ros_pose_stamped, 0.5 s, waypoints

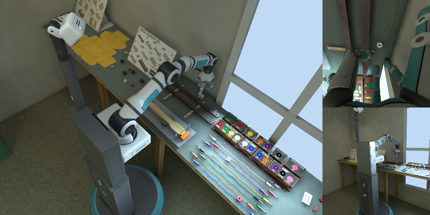R 770 3 139, 0 0 -100, 67 -74 0, 34, tips 0 -23 146, 112 -36 130, 17 24 146, -14 19 146, -113 -37 129. Base. Camera -333 -663 1446, 44 44 -78, 73 -68 3
pose: {position: {x: 0.7700, y: 0.0034, z: 0.1389}, orientation: {x: 0.933, y: 0.360, z: -0.001, w: 0.000}}
gripper: {position: 0.0342}
thumb: {thumb_x: 0.0000, thumb_y: -0.0229, thumb_z: 0.1460}
index: {index_x: 0.1118, index_y: -0.0362, index_z: 0.1298}
middle: {middle_x: 0.0170, middle_y: 0.0237, middle_z: 0.1462}
ring: {ring_x: -0.0138, ring_y: 0.0186, ring_z: 0.1458}
little: {little_x: -0.1131, little_y: -0.0369, little_z: 0.1289}
base: {forward: 0.0000, left: 0.0000, turn_left: 0.000}

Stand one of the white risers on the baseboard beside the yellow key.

pose: {position: {x: 0.7764, y: 0.0059, z: 0.1395}, orientation: {x: 0.934, y: 0.358, z: -0.001, w: 0.001}}
gripper: {position: 0.0340}
thumb: {thumb_x: 0.0000, thumb_y: -0.0254, thumb_z: 0.1462}
index: {index_x: 0.1125, index_y: -0.0362, index_z: 0.1292}
middle: {middle_x: 0.0152, middle_y: 0.0206, middle_z: 0.1458}
ring: {ring_x: -0.0151, ring_y: 0.0200, ring_z: 0.1461}
little: {little_x: -0.1128, little_y: -0.0367, little_z: 0.1287}
base: {forward: 0.0000, left: 0.0001, turn_left: 0.000}
